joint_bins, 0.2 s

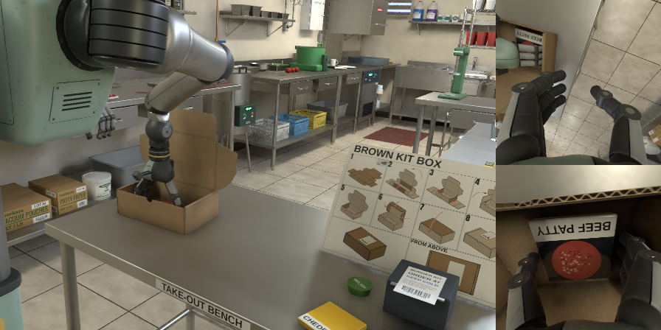R joints 81 -8 -117 67 -63 1 78, 497 81 26, 0 1 -100, 0 100 1, 125, tips 0 -73 145, 23 69 146, 0 69 146, -23 69 147. L joints 110 65 -117 113 -68 11 57, 479 313 215, 3 -21 -98, -16 96 -21, 38, tips 0 29 145, 23 -27 146, 0 -27 147, -23 -27 147. Torso joints 816. Base. Camera -449 -743 546, 83 47 -30, 50 -86 5

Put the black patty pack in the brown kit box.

140 133 139 143 117 130 135 249 128 129 128 128 128 128 128 128 128 128 128 128 128 128 128 128 128 128 128 77 128 128 128 128 128 128 128 128 128 128 128 128 128 128 128 128
